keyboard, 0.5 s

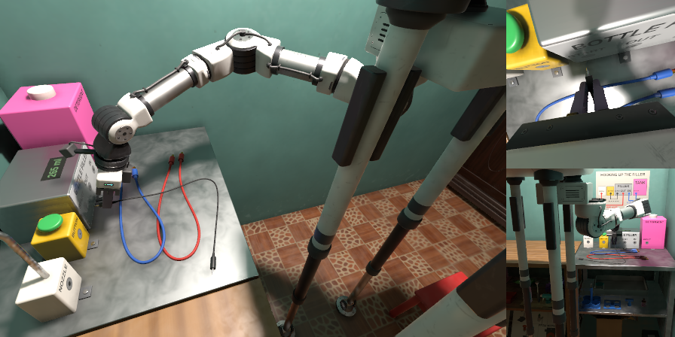R -352 489 428, -33 94 -12, -33 0 94, 11. Base. Camera 550, 2 65 76, 100 -4 0

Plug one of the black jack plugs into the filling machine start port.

> a15 f2 w2 x11
